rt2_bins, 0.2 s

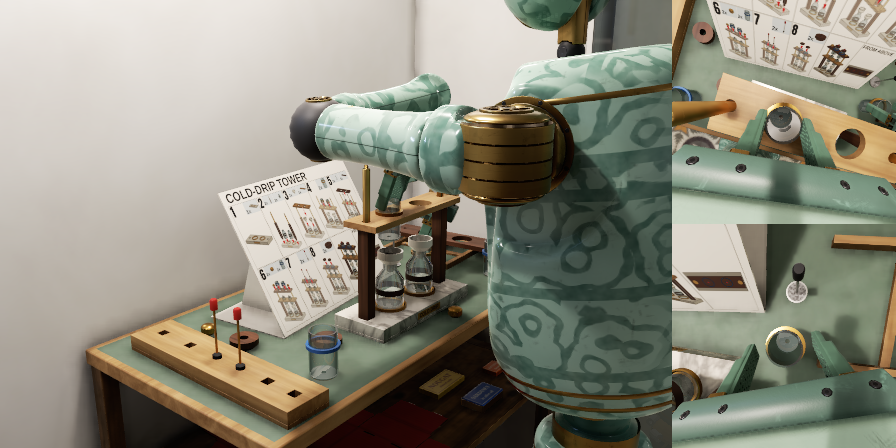R 508 -388 77, 34 9 -94, 26 -97 0, 68. L 435 -112 246, 34 0 -94, 1 -100 0, 43. Base. Camera -215 984 564, 56 -79 -27, -82 -57 -2

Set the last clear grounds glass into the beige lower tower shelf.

0 128 128 128 128 128 128 190 128 128 128 128 128 128 180 128 128 128
